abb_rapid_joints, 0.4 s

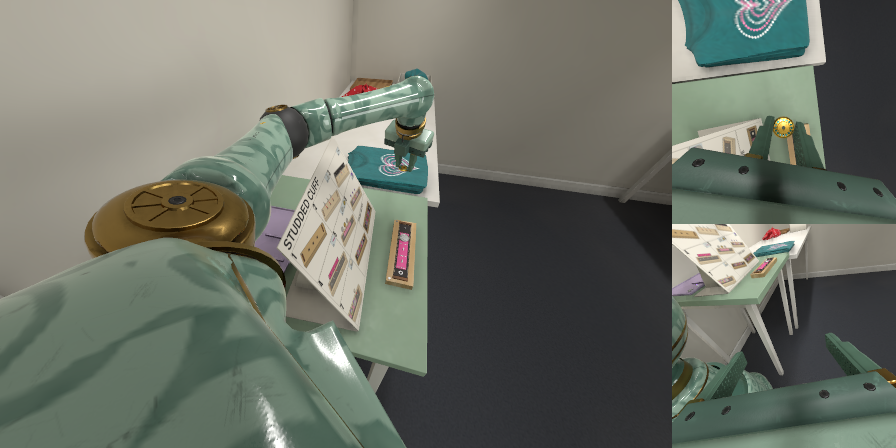R joints -39 41 11 129 -93 53 -94, 277 -215 70, 42 81 -42, 89 -45 3, 110. L joints 83 60 -69 73 98 -98 -115, 588 505 202, 28 17 -95, 41 -91 -4, 28. Torso joints 330. Base. Head 60 45. Camera 110 71 569, 35 62 -70, 87 -50 0
T_ROB_R: MoveAbsJ [-39.2,41.2,10.9,128.6,-93.4,52.8,-94.4], vmax, fine, tool0;
T_ROB_R: g_MoveTo 110.0;
T_ROB_L: MoveAbsJ [82.6,59.7,-68.6,72.7,97.7,-98.4,-114.6], vmax, fine, tool0;
T_ROB_L: g_MoveTo 27.9;
Set_torso [329.8];
Set_base [0.0,0.0,0.0];
Set_head [60.1,44.6];

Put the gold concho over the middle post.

T_ROB_R: MoveAbsJ [-39.4,41.2,11.2,128.9,-93.4,52.8,-94.2], vmax, fine, tool0;
T_ROB_L: MoveAbsJ [87.6,63.0,-91.5,92.4,92.9,-83.0,-99.4], vmax, fine, tool0;
T_ROB_L: g_MoveTo 24.1;
Set_torso [328.4];
